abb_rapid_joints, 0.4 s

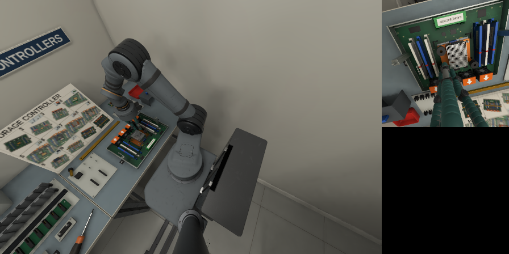R joints 71 -82 34 110 -10 42 149, 460 -81 66, 0 0 -100, -51 86 0, 20. Torso joints 790. Base. Camera -27 110 751, 25 -44 -86, -87 -49 0
MoveAbsJ [71.1,-81.8,34.0,109.9,-10.4,41.9,149.2], vmax, fine, tool0;
g_MoveTo 19.6;
Set_torso [790.4];
Set_base [0.0,0.0,0.0];

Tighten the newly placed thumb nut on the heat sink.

MoveAbsJ [69.9,-80.5,33.4,110.7,-10.3,41.7,125.9], vmax, fine, tool0;
g_MoveTo 29.8;
